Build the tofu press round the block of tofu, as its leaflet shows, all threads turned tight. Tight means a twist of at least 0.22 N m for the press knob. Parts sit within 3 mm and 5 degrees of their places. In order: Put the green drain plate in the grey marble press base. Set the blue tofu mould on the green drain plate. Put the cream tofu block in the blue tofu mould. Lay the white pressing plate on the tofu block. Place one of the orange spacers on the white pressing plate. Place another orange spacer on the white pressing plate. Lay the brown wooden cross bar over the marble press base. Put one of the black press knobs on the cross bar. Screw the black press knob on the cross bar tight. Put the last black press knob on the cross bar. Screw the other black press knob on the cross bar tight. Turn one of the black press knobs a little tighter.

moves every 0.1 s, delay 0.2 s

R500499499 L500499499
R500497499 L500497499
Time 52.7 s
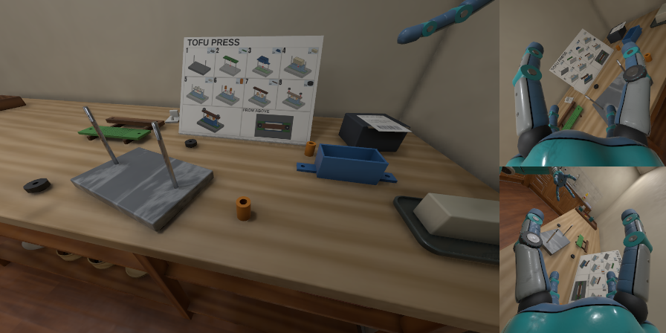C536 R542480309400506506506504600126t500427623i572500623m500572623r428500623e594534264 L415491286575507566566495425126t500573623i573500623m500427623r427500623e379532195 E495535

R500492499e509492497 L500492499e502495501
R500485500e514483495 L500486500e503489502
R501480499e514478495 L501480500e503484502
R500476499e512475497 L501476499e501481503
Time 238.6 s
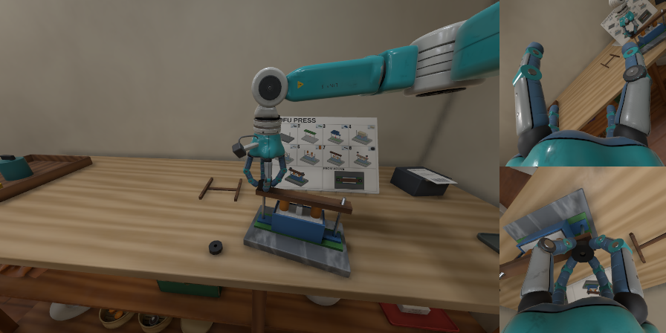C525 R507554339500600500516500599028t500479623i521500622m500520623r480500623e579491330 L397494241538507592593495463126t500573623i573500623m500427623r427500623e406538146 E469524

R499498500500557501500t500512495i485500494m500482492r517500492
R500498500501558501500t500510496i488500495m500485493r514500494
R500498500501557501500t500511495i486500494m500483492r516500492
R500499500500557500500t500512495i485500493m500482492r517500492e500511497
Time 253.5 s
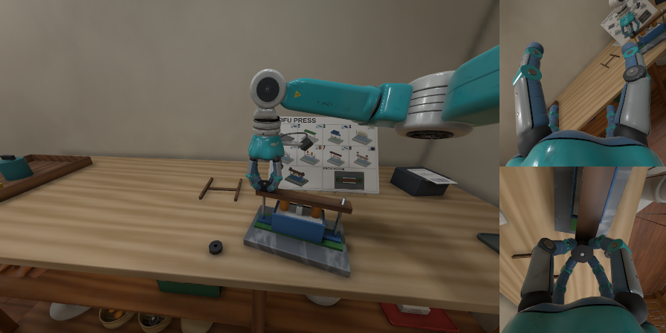C525 R507554339500600499413500450027t500479623i521500623m500520623r479500623e578508325 L397494241538507592593495463126t500573623i573500623m500427623r427500623e406538146 E469524

Rt500510495i484500493m500484492r516500493
Rt500508496i487500494m500487494r513500494
Rt500503499i495500499m500495499r505500499
Rt500499500i501500500m500501500r499500500
Rt500498500i502500500m500502500r498500500
Rt500497500i503500500m500503500r497500500
Rt500496500i504500500m500504500r496500500
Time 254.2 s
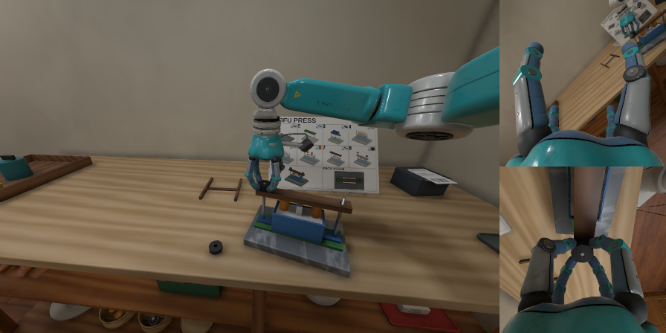C525 R507554339500600500413500451031t500477623i523500623m500522623r477500623e578508325 L397494241538507592593495463126t500573623i573500623m500427623r427500623e406538146 E469524

R501499499t500495500i505500500m500507500r495500500
Rm500505500
hold
hold
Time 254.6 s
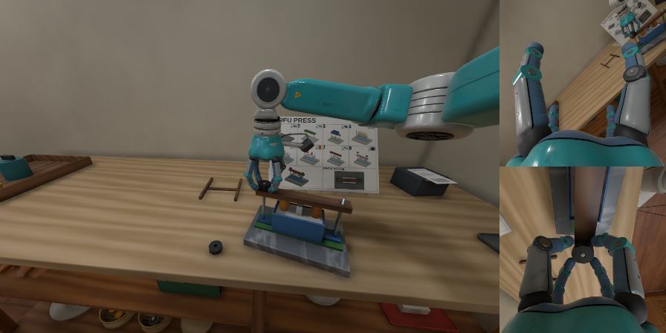C525 R507554339500600500413500451042t500472623i527500623m500528623r473500623e578508325 L397494241538507592593495463126t500573623i573500623m500427623r427500623e406538146 E469524

Ri501500500
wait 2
R500486499500498500500
R498474498500492500500
R489478494500478500500e492481509
R482489489500465500500e484483509
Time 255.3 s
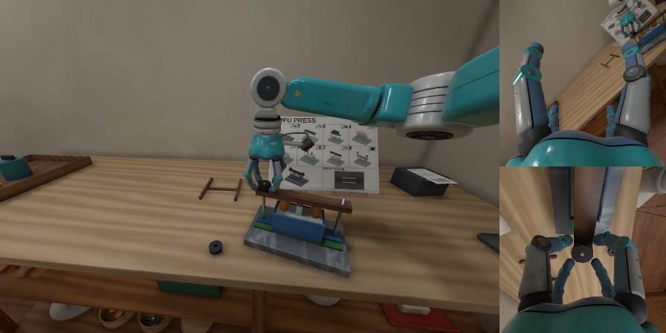C525 R507551339500600500414500449043t500472623i529500623m500529624r472500623e577506326 L397494241538507592593495463126t500573623i573500623m500427623r427500623e406538146 E469524

R480498488500459500500e483493505
R480504487500457500500
R482506488500458499500
R484507489500458499500
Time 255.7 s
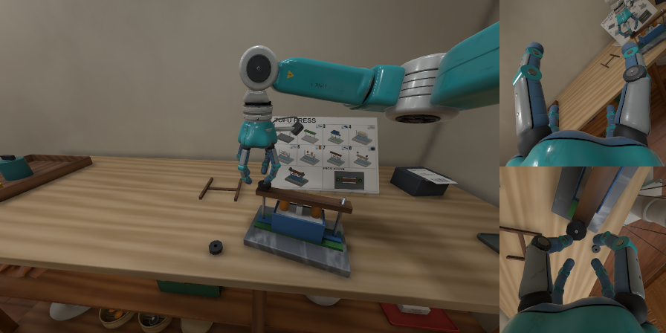C525 R500547335500600500452500412043t500472623i529500623m500529624r472500623e571501328 L397494241538507592593495463126t500573623i573500623m500427623r427500623e406538146 E469524

R485509490500457500500
R485510491500457500500
R486509492500457500500
R487510491500457500500
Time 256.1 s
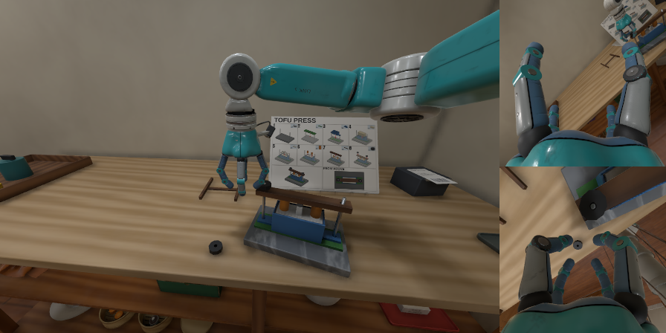C525 R493552330501600500514500401043t500472623i529500623m500529624r472500623e564501329 L397494241538507592593495463126t500573623i573500623m500427623r427500623e406538146 E469524

R487511492500457500500
R488511492500457500500
R488512492500457500500
R488513492500457500500
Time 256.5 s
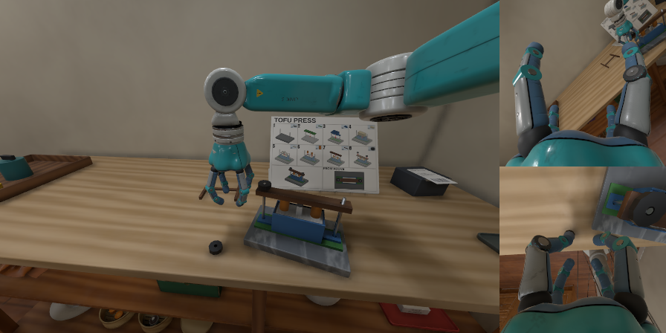C525 R487557327500600500572500430043t500472623i529500623m500529624r472500623e558501329 L397494241538507592593495463126t500573623i573500623m500427623r427500623e406538146 E469524

R489513493500458500500
R490515493499458500500
R490517494500457500500
R491519494500457500500
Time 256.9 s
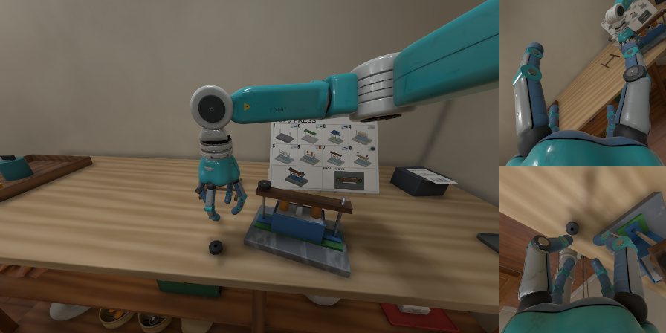C525 R482563323500600500599500488043t500472623i529500623m500529624r472500623e553501328 L397494241538507592593495463126t500573623i573500623m500427623r427500623e406538146 E469524

R493520495500460500500
R494520495500464500500
R497516497500473500500
R499511499500483500500
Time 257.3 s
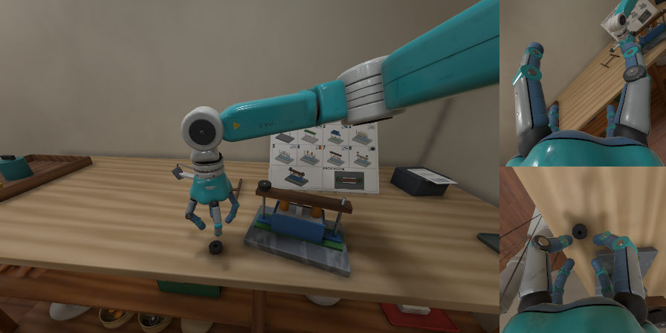C525 R478573321500600500584500554043t500472623i529500623m500529624r472500623e548503326 L397494241538507592593495463126t500573623i573500623m500427623r427500623e406538146 E469524

R500506500500492500500
hold
R501499499
R501499499500500500500
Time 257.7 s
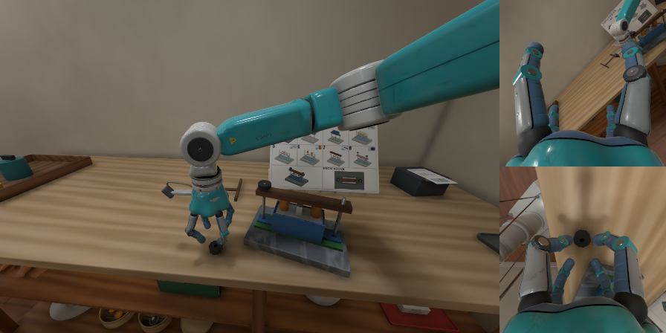C525 R477577321500600500575500566043t500472623i529500623m500529624r472500623e547504326 L397494241538507592593495463126t500573623i573500623m500427623r427500623e406538146 E469524

hold
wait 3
R501506500t500498501i502500500m500502500r498500500
R501514500
R501517499t500498500i501500500
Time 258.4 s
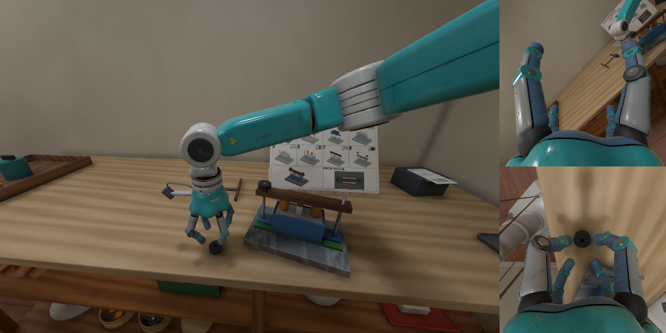C525 R477578321500600500575500566044t500471623i529500623m500529624r471500623e547505326 L397494241538507592593495463126t500573623i573500623m500427623r427500623e406538146 E469524

R501517499
R501515499
R500511500
R500506499
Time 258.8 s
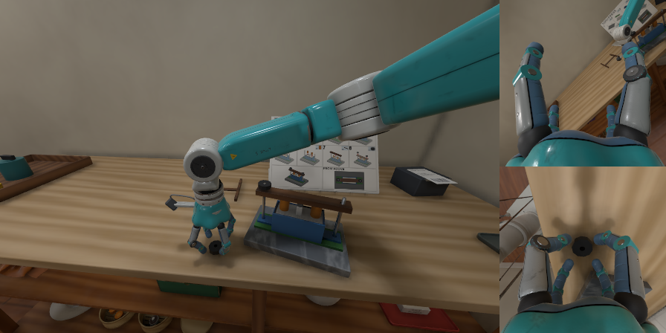C525 R478586321500600500575500566047t500469623i530500623m500530624r470500623e546509324 L397494241538507592593495463126t500573623i573500623m500427623r427500623e406538146 E469524

hold
hold
hold
hold
hold
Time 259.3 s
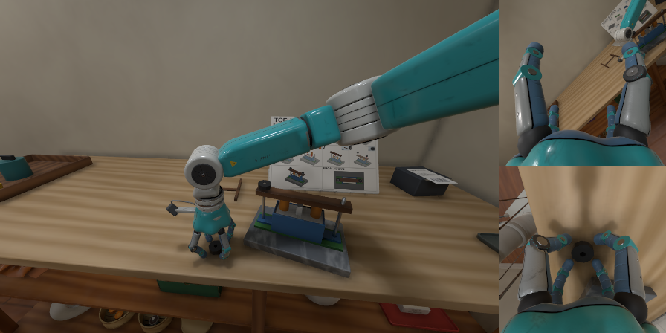C525 R477588320500600500575500566047t500470623i530500623m500530624r470500623e546510323 L397494241538507592593495463126t500573623i573500623m500427623r427500623e406538146 E469524

hold
Rt500505500i495500500m500494500r505500500
hold
Rt500505500i495500500m500494500r505500500
Rt500505500i494500500m500494500r506500500
Rt500505500i494500500m500494500r505500500
Rt500505500i494500500m500494500r506500500
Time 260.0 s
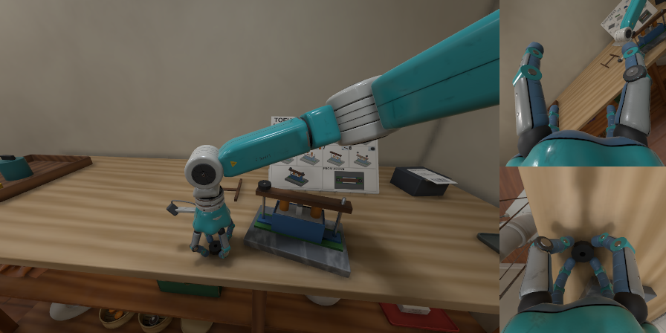C525 R477588320500600500575500566035t500476623i524500623m500524624r475500623e546510323 L397494241538507592593495463126t500573623i573500623m500427623r427500623e406538146 E469524

Rt500505500i499500500m500493500r501500500
Rt500503498i494500497m500493497r506500497
Rt500508496i486500494m500486493r514500494
Rt500513493i479500489m500480488r521500490
Rt500514493m500480489r520500490
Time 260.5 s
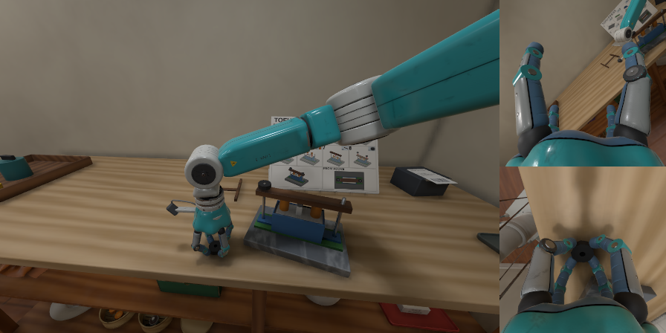C525 R477588320500600500575500566028t500478623i521500623m500520624r478500623e546510323 L397494241538507592593495463126t500573623i573500623m500427623r427500623e406538146 E469524

Ri480500490m500481490
Ri481500491m500482491
hold
hold
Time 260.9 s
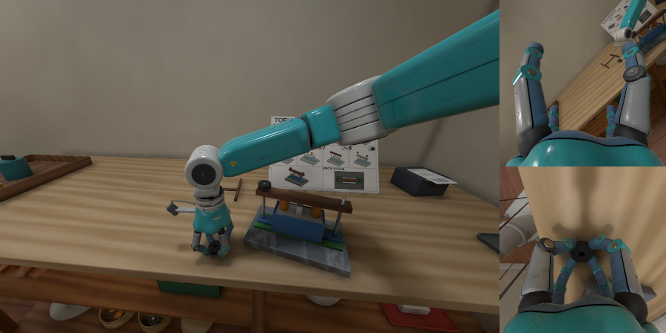C525 R477588320500600500575500566027t500479623i521500623m500519623r479500623e546510323 L397494241538507592593495463126t500573623i573500623m500427623r427500623e406538146 E469524

R500490500
R500481500
R500476500
R500475500
R501479499
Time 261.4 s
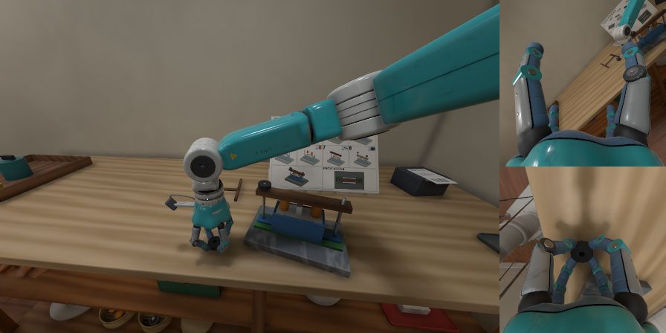C525 R477582321500600500575500567027t500479623i521500623m500519623r479500623e547506325 L397494241538507592593495463126t500573623i573500623m500427623r427500623e406538146 E469524

R500485499
R500492500i481499491r519499491
Ri481499491r519499491
Ri481499491r519499491
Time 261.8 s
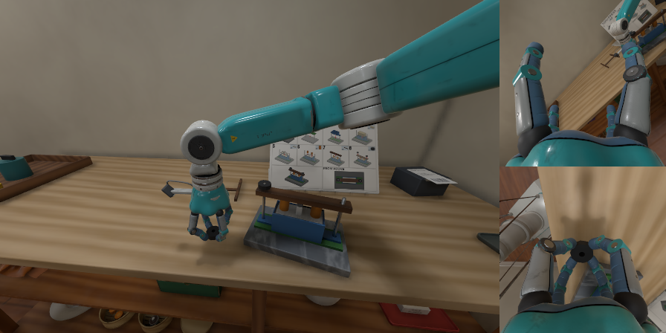C525 R477575321500600500575500566027t500479623i521500623m500519623r479500623e547503326 L397494241538507592593495463126t500573623i573500623m500427623r427500623e406538146 E469524

Ri481498491r519498491
Ri481498491r519498491 B499500500
Ri481498491r519498491 B491500500
R501498499i481498491r519498491 B477500500
Ri481498491r519498491 B468500500
Ri481498491r519498491 B470500500
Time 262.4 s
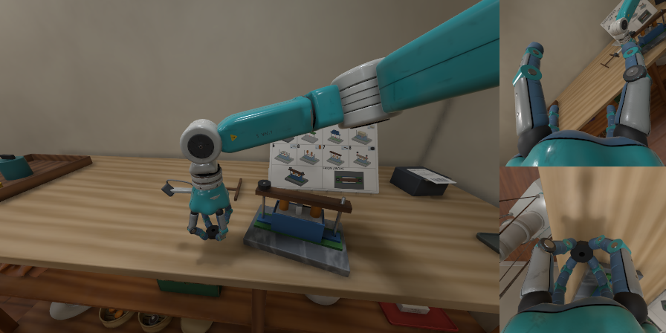C525 R478576320500600499575500566027t500479623i521500623m500519623r479500623e548503325 L397494241538508592593495463126t500573623i573500623m500427623r427500623e407538144 E469524

Ri481498491r519498491 B480500500
Ri481498491r519498491
Ri481498491r519498491
Ri481498491r519498491
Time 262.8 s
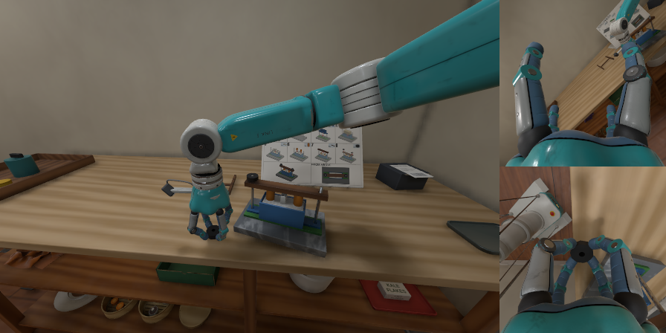C525 R477575321500600500575500566027t500479623i521500623m500519623r479500623e547503327 L397493240537507592593495463126t500573623i573500623m500427623r427500623e406538147 E469524

Ri481497491r519497491
Ri481497491r519497491
Ri481497491r519497491
Ri481497491r519497491
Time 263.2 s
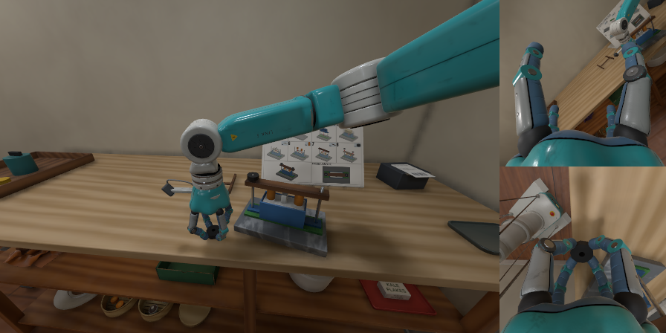C525 R477575321500600500575500566027t500479623i521500623m500519623r479500623e547503327 L397494241538507592593495463126t500573623i573500623m500427623r427500623e406538146 E469524

Rt500514493i481497491r519497491
Ri481497491r519497491
Ri481497491r519497491
R504493501500497500500i481497491r519497491
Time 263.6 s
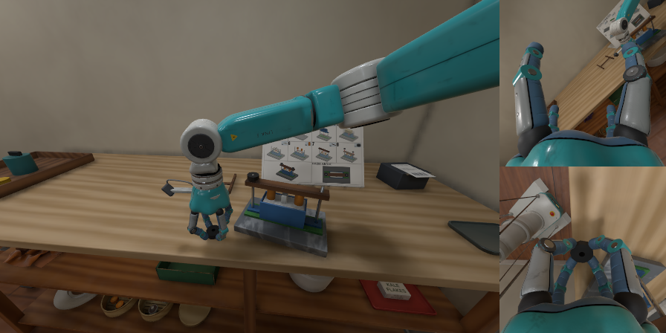C525 R477575321500600500575500566027t500479623i521500623m500519623r479500623e547503326 L397494241538507592593495463126t500573623i573500623m500427623r427500623e406538146 E469524

R511483502500491500500i481497491r519497491
R522475504500482500500i481497491m500483491r519497491
R533472507500474500500i481497491r519497491
R540473508499469499500i481496491r519496491
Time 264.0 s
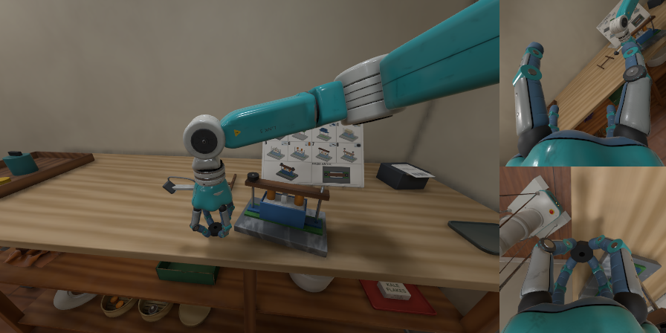C525 R483569322500600500564500577027t500479623i521500623m500519623r479500623e553499329 L397494241538507592593495463126t500573623i573500623m500427623r427500623e406538146 E469524

R543475509499465499500i481496491r519496491
R544476509499462499500i481496491r519496491
R544478509499461499500i481496491r519496490
R544479509499460499500i481496491r519496491
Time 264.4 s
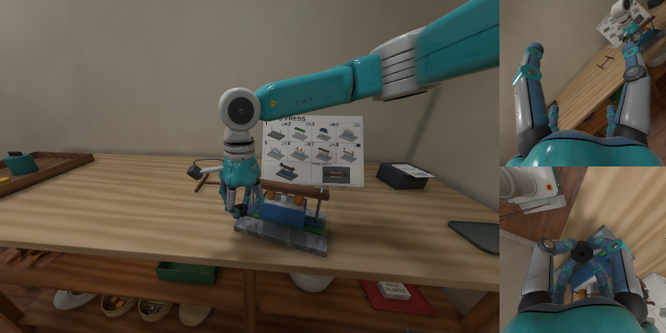C525 R498560325500600499525501597027t500479623i521500623m500519623r479500623e571488332 L397494241538507592593495463126t500573623i573500623m500427623r427500623e406538146 E469524

R545480509499459499500i481496491r519496491
R546482509499460499500i481496491m500483492r519496491
R547484509499462500500i481496491r519496491
R547487509499466500500i481496491r519496491
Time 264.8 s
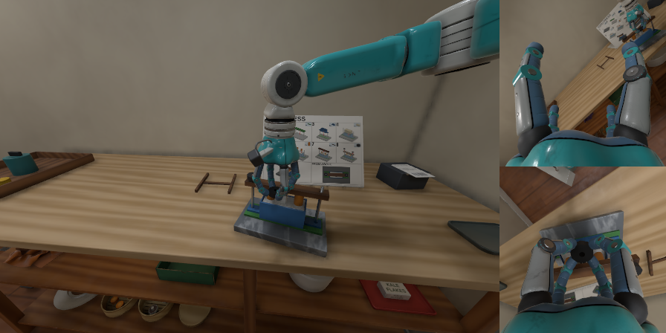C525 R518551330501600499465502594027t500479623i521500623m500519623r479500623e590478328 L397494241538507592593495463126t500573623i573500623m500427623r427500623e406538146 E469524

R545491509500470499500t500514493i481496491r519496491
R536496508500477499500i481496491r519496491
R524503505499485500500i481496491r519496491
R513505503499492500500i481496491r519496491
